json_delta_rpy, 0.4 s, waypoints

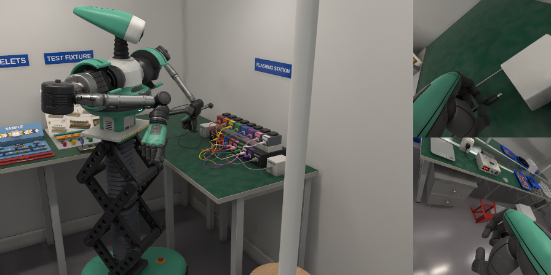R 375 -364 251, 0 0 -100, 26 -97 0, 8, tips 17 30 106, 18 64 108, 6 43 74, -10 40 66, -21 39 60. L 73 593 36, 4 4 -100, 79 -62 1, 0, tips 18 -40 106, 19 -55 108, 7 -43 70, -10 -41 62, -21 -40 56. Base. Camera 965 -1440 763, -35 88 -32, 93 37 0

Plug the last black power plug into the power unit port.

{"right": {"position": {"x": -0.1, "y": -0.2, "z": -0.1}, "thumb": {"thumb_x": 0.0, "thumb_y": -0.1, "thumb_z": 0.0}, "index": {"index_x": -0.1, "index_y": -0.1, "index_z": 0.3}, "middle": {"middle_x": -0.1, "middle_y": 0.0, "middle_z": -0.7}, "ring": {"ring_x": -0.1, "ring_y": 0.1, "ring_z": -0.1}, "little": {"little_x": 0.3, "little_y": -0.1, "little_z": 0.1}}, "left": {"position": {"x": 3.0, "y": 4.0, "z": -7.0}, "rotation": {"roll": 0.3, "pitch": 0.2, "yaw": 0.1}, "thumb": {"thumb_x": 1.2, "thumb_y": -9.6, "thumb_z": -5.4}, "index": {"index_x": 2.3, "index_y": 9.6, "index_z": -5.2}, "middle": {"middle_x": 0.0, "middle_y": 0.0, "middle_z": -0.2}, "ring": {"ring_x": -0.5, "ring_y": 0.0, "ring_z": -0.6}, "little": {"little_x": -0.1, "little_y": -0.2, "little_z": -0.8}}}
